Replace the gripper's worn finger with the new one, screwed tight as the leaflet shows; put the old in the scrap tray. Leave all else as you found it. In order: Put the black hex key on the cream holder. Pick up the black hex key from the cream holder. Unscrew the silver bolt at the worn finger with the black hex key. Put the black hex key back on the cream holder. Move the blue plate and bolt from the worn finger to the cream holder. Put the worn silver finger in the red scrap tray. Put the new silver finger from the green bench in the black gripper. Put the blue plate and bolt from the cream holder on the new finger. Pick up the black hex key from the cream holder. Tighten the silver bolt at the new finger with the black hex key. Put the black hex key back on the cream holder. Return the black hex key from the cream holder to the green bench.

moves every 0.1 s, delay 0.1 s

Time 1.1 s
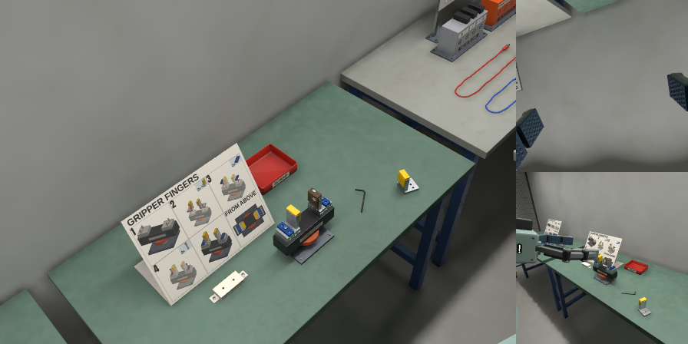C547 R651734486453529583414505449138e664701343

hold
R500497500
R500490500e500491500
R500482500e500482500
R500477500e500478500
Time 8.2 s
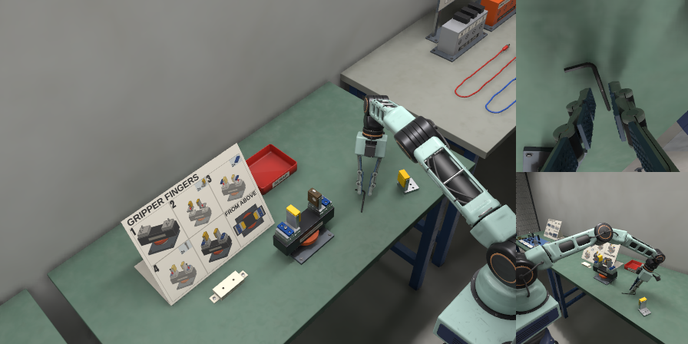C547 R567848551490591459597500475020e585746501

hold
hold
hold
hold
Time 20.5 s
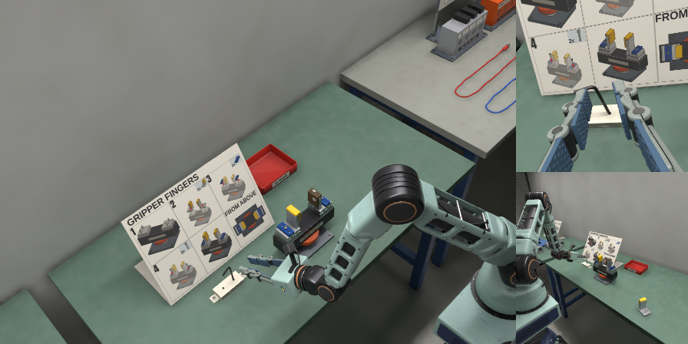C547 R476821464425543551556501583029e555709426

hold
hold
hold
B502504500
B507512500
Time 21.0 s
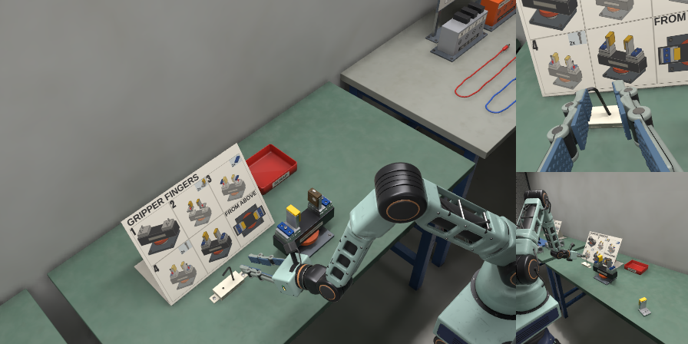C547 R476820464425543551556501583029e556707426

B511520500
B515526500
B517529501
B518531501
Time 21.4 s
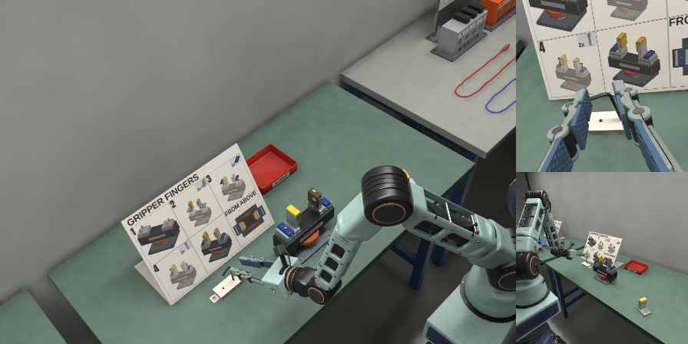C547 R468820462425543551556501583029e548707424

B517530500
B514525500
B510519500
B507512500
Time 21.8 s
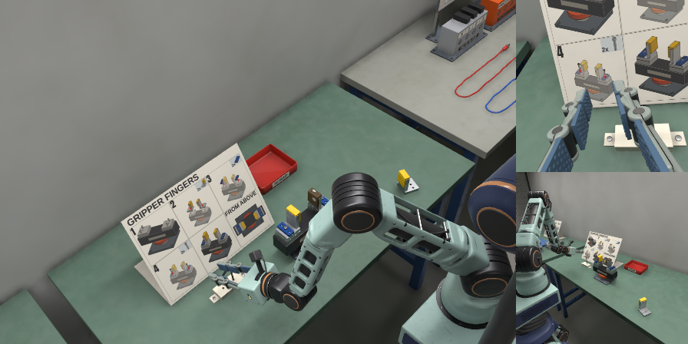C547 R453821458425543551556500583029e534707421

hold
hold
hold
hold
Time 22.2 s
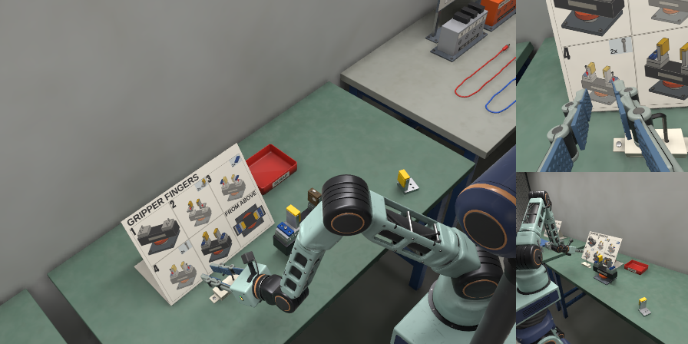C547 R450820457425543551556501583029e530707420

hold
hold
R501498502491501500500
R501497504481503499500
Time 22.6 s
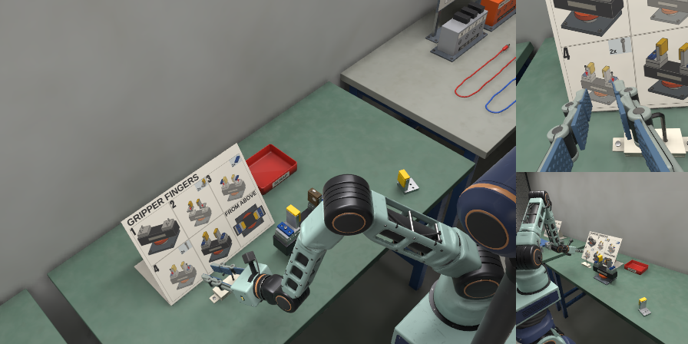C547 R450820457425543551556501583029e530707420

R502496507471505498500
R502496508464507496500
R503496510462510493500
R504497510462512490500
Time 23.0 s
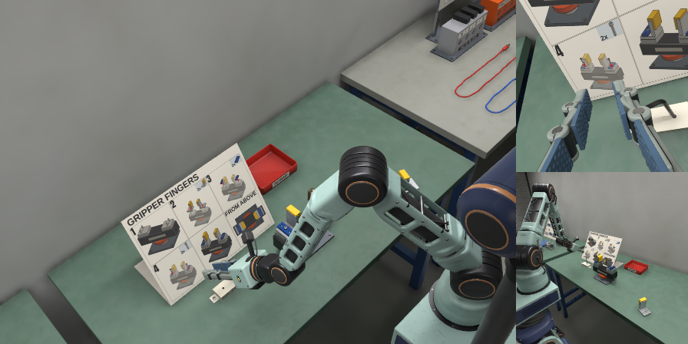C547 R451819460430562535563530572029e540698433

R504500510465515487500
R503501511468518484500e491503484
R502501508473522480500e476513472
R503502510479525477500e469524474
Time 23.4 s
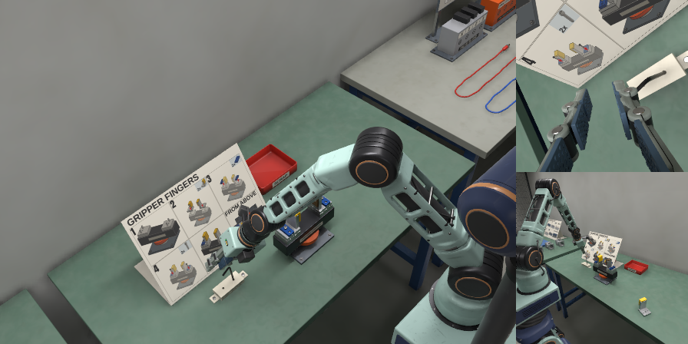C547 R452819465449586510583545534029e544695437

R506505512486528475500e464534479
R506507511491529474500
R504507510495529474500
R504508509498528477500
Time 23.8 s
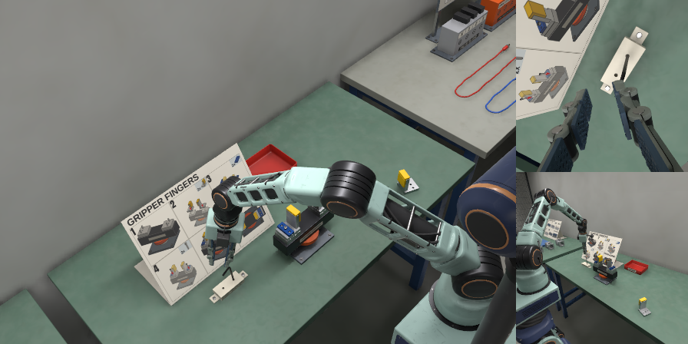C547 R454820470485599500598515487029e530709428

R504508506500522482500
R503506504500515487500
R502504502500508494500
hold
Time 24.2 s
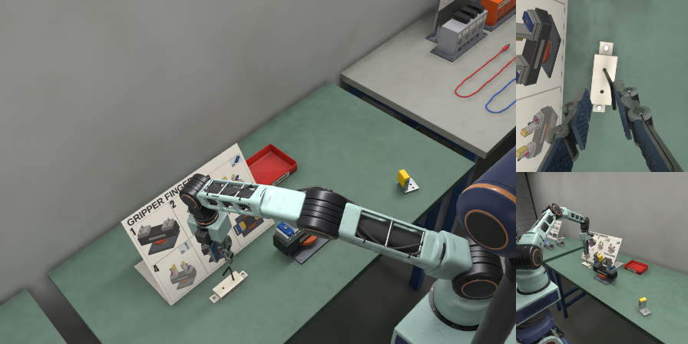C547 R455823473513599499589488456029e519729431

hold
hold
R501502499501501502489
R504504497503503504500
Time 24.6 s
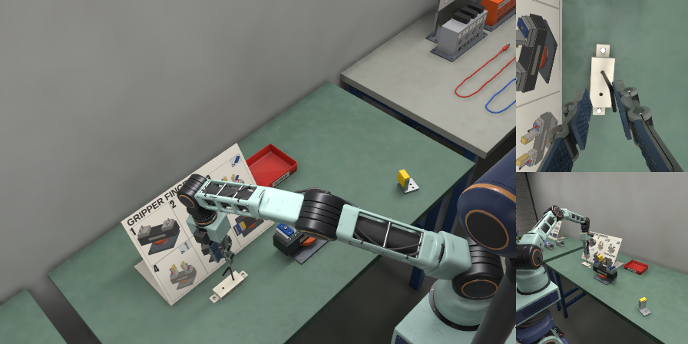C547 R456823473514599499588487454029e519730431

R507505495505505506500
R507506494505506506500
R506509495504505505500
R504513498503503503500
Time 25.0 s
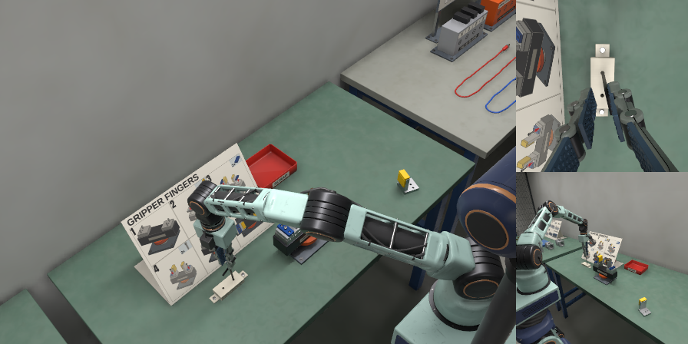C547 R458826471506600504585497447018e522722425

R502515500
R500513500
R500508500
hold
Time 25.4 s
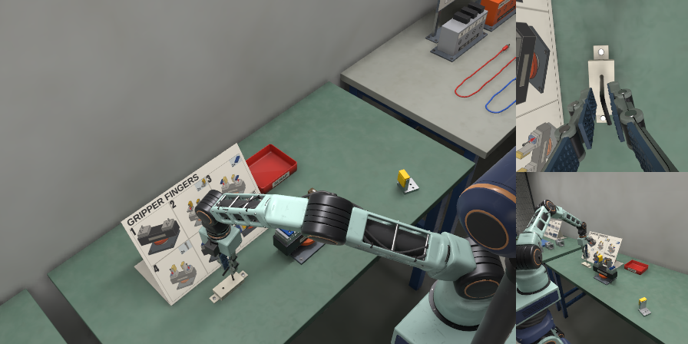C547 R459831471504600506584500445018e521722423

hold
R500500500500500501482
hold
hold
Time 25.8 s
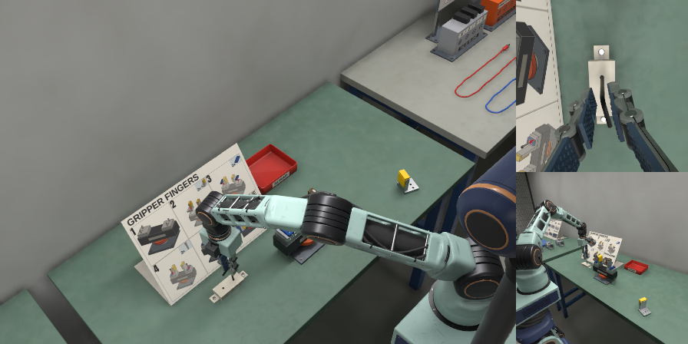C547 R459832471503600506584501445015e521722423

hold
hold
hold
hold
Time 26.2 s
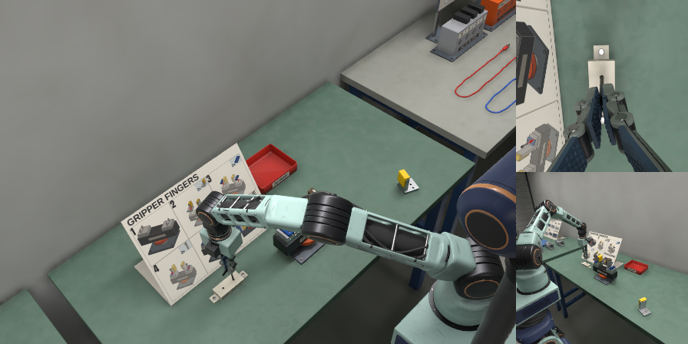C547 R459832471503600506584501445004e522722423

hold
R500491500
R501481501500501500500
R507474510500506500500
R514471521500511500500
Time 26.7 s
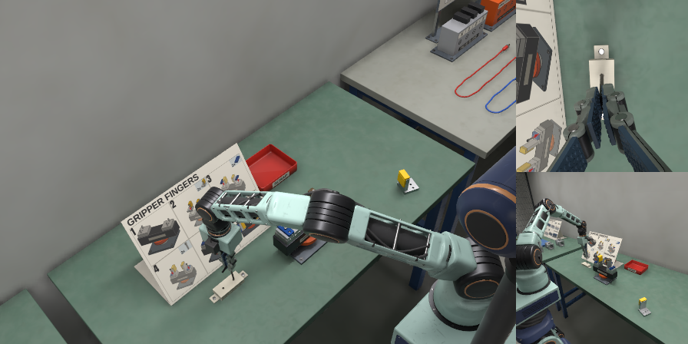C547 R459827471503600506583501444004e523720422

R519469529499515501500
R522466533499517501500
R524466534500517501500
R525465533500518501500
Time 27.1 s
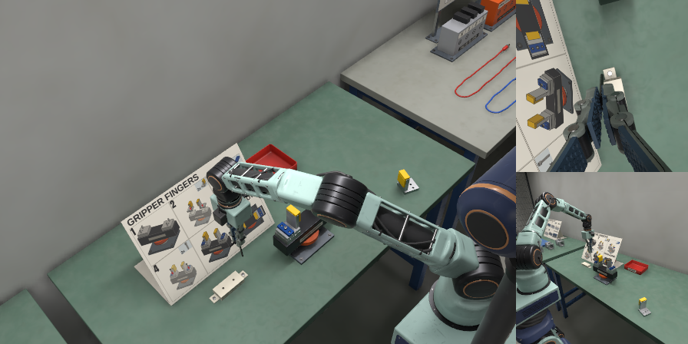C547 R468813484502600505568502427004e528712426

R527466532500518500500
R528467532500518500500
R529468530499519501500
R531468529499520501500e512488508
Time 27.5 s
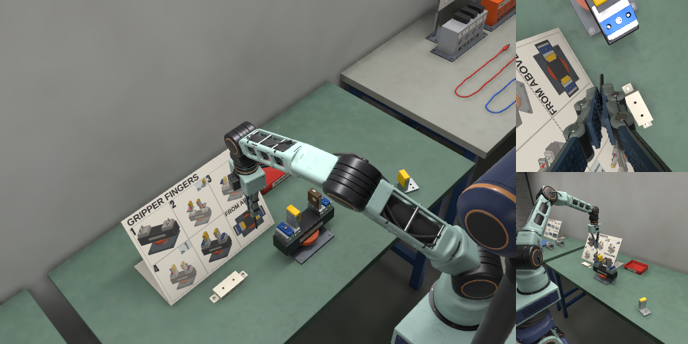C547 R480798498502600504545503411004e534705431

R534469527500520500500
R536472526500520500500
R539476525499521500500
R543479524499521501500
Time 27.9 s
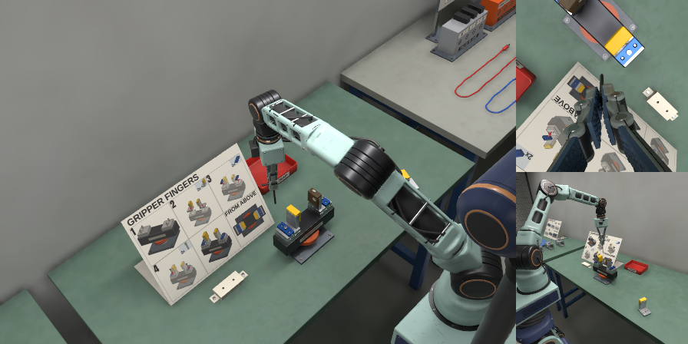C547 R495785510501600503516502401004e540699435

R545484522499522501500
R548490520499523500500
R549499518499523499500
R547508517499521500500
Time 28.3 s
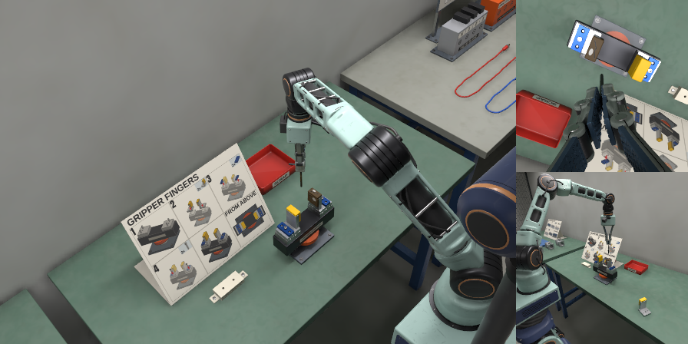C547 R516779519500600501482501402004e547694438

R534522511500515500500
R520532506500509499500
R507531502500504499500
R501522501e491508502
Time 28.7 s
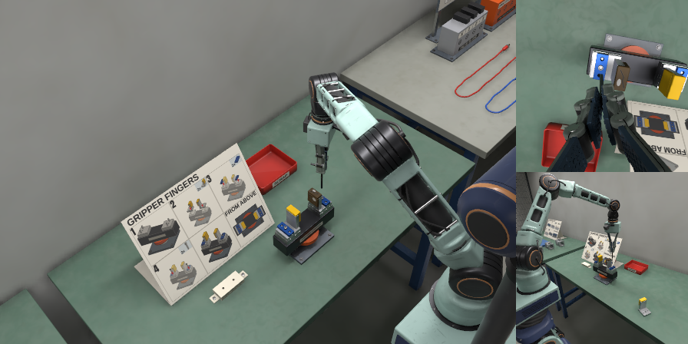C547 R528790523500600499462499407004e548694441

R501511500
hold
hold
hold
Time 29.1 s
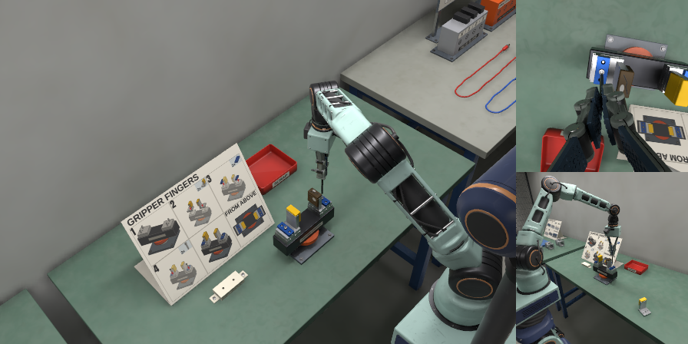C547 R529794523500600500462500407004e546696442

R499501500500490500500
R500502500500478500500
R501503499500470501500
R501504499500467501500
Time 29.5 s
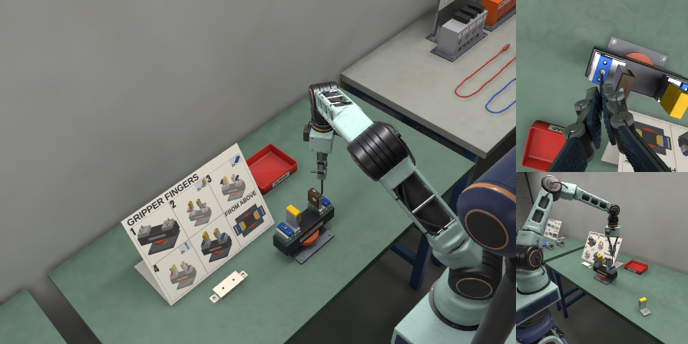C547 R529795523500600500483500401004e547695443

R500504500501472501500
R500503499500481501500
R500502499500490500500
R500502500
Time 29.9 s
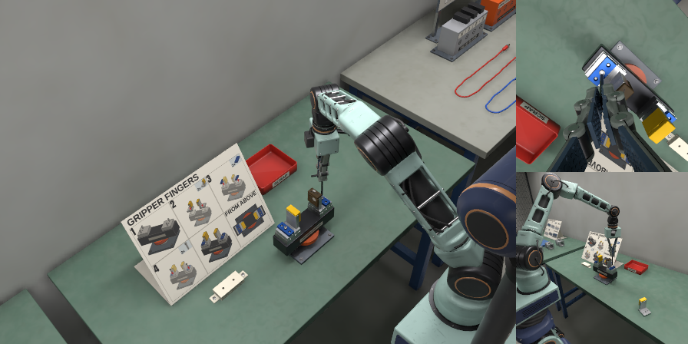C547 R529796523499600500519500402004e550693444

hold
hold
hold
R501504500
R501508499500500501500
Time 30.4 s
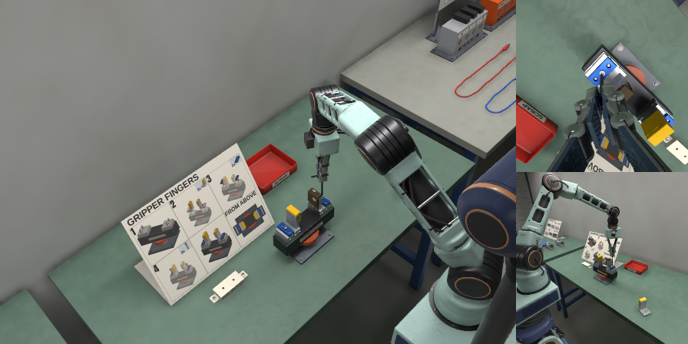C547 R529797523499600500520500402004e550693445

R500509499
R500506500
R500504500
hold
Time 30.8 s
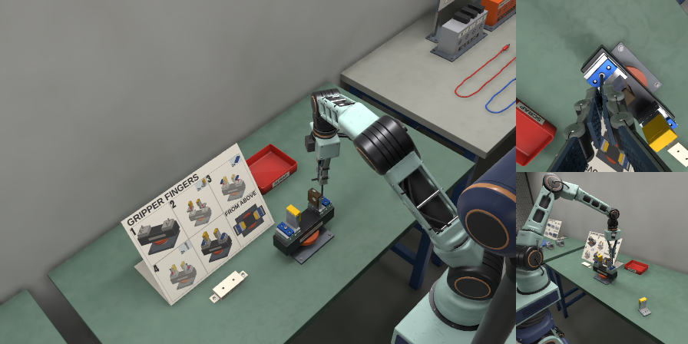C547 R529800523499600500520500402004e550694445

hold
R500501500500494500500
R500500500500487500500
R500500500500480500500
R500500500500473500500
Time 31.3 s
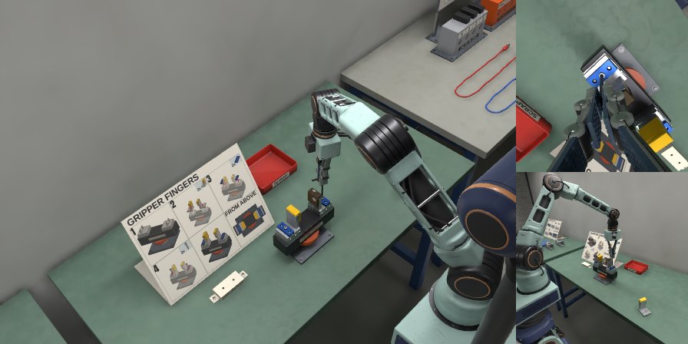C547 R529800523499600500529500404004e551693446

R500500500500461500500
R500500500500450500500
R500500500500446501500
R501500500500444501500
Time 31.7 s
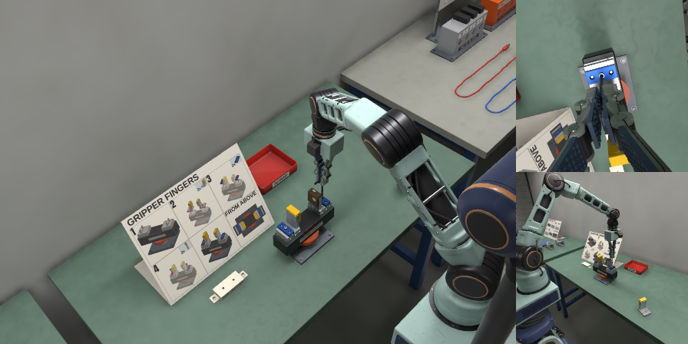C547 R529800523500600500576500435004e555691448

R500500500500444501500e511497507
R500500501499443501500
R500500501500444500500
R500500500500444501500
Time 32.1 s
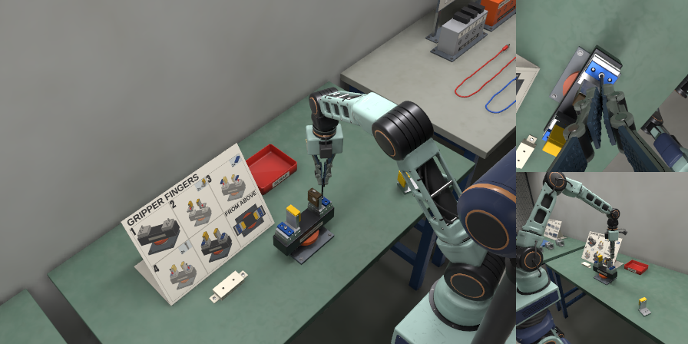C547 R529800523500600499599500513004e560690452

R500500500500444501500
R500500500500444501500
R500500500500444501500
R500500500500444501500
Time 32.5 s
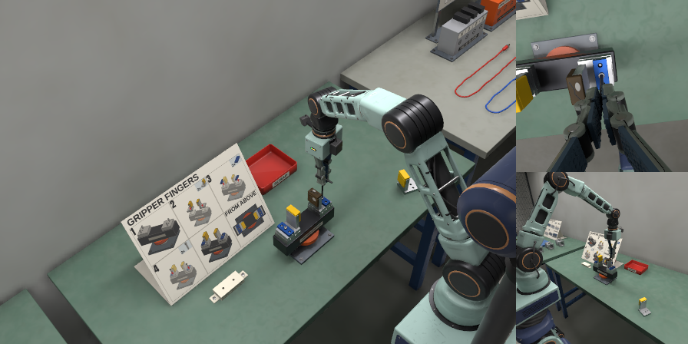C547 R529800523501600500556500583004e565688455

R499500500499444501500
R499500500499444501500
R499500500500444501500e508499505
R500500500500443501500
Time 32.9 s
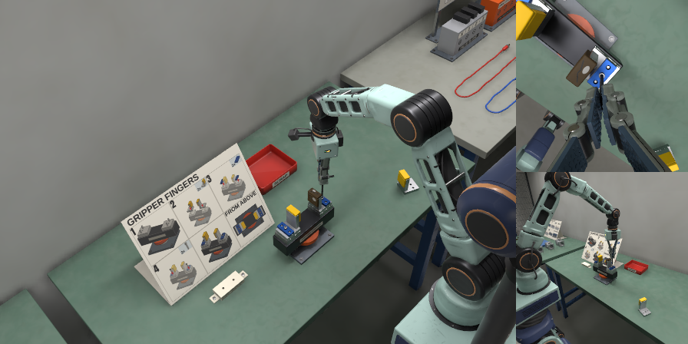C547 R529800523501600500475500597004e570688458

R500500500500445501500
R500500500499444501500
R500500500499443501500
R499500499499444501500
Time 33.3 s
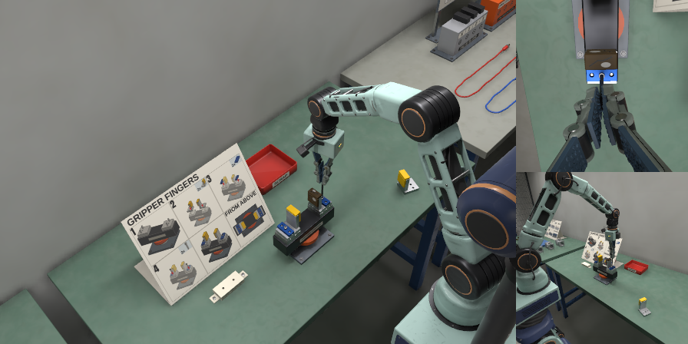C547 R529800523500600501411500545004e574687460

R500500499500445501500
R500499499500448501500
R500498500499470501500
R500497500499494500500
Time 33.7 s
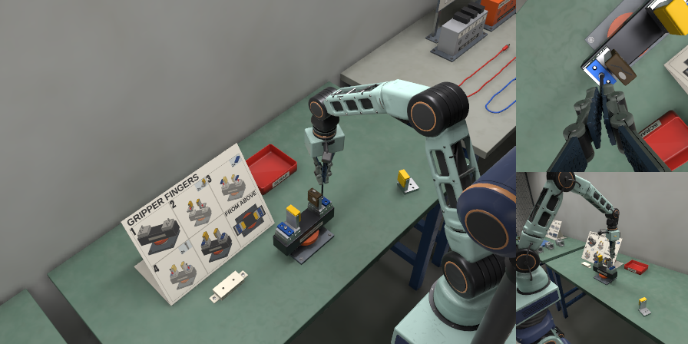C547 R529800523499600502406500465004e580687463

R500495500500505500500
R500494499500510500500
R500493500500527499500
R500492501500545499500
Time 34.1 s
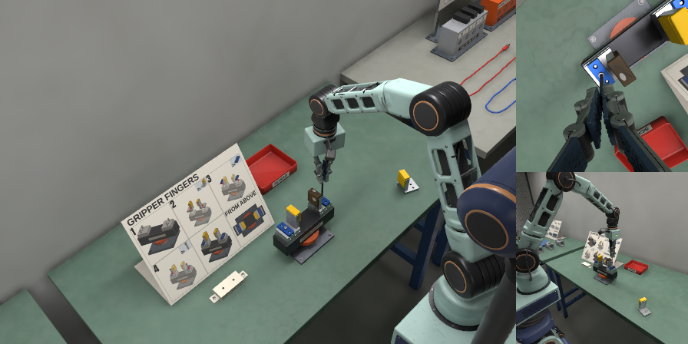C547 R529798523499600501406499466004e580687463

R500494500500554499500
R501498500500555499500
R500500500500557499500e487500491
R500501500500556499500
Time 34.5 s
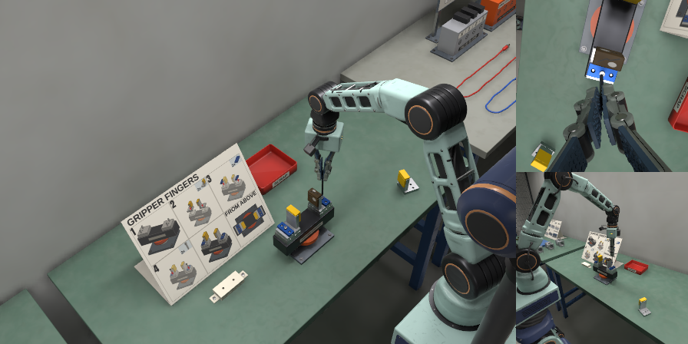C547 R529795523500600501408500539004e576686460

R500500500501555499500
R500500500500557499500
R500500500500556500500
R500501500500556500500
